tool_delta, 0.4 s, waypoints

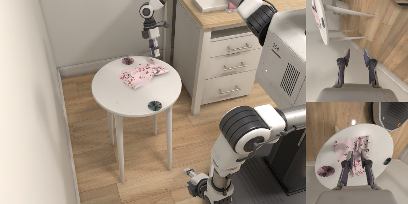R 14 958 1352, 19 94 -29, 51 -34 -78, 22. L 138 1041 668, -30 62 72, 32 78 -54, 40. Camera 1662, 0 70 72, 100 0 0

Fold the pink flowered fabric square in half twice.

R500500491500500500500 L500500500
